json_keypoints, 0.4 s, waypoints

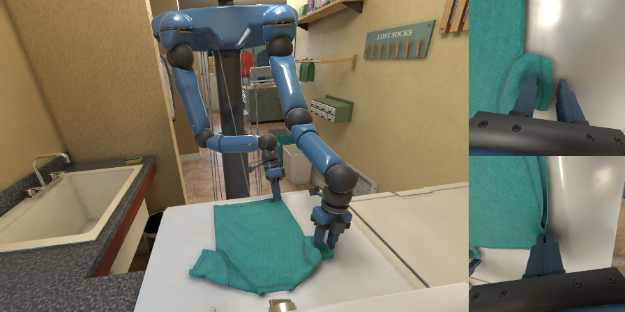R 397 116 959, 36 8 -93, -93 3 -36, 2. L 651 186 952, 0 -11 -99, 0 99 -11, 32. Base. Camera 1113 -103 1478, -91 7 -40, 11 99 -7
{"right": {"points": [353.9, 106.2, 1070.2, 407.9, 115.2, 962.8, 386.9, 115.8, 954.7]}, "left": {"points": [650.4, 198.6, 1071.2, 650.6, 211.4, 949.1, 650.8, 160.2, 954.6]}, "base": [0.0, 0.0, 0.000]}

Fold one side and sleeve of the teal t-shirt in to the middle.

{"right": {"points": [353.8, 106.2, 1070.1, 407.3, 115.2, 962.6, 387.7, 115.8, 954.9]}, "left": {"points": [650.3, 194.3, 1070.6, 650.6, 198.9, 949.4, 650.7, 164.1, 953.2]}, "base": [-0.1, 0.0, 0.000]}
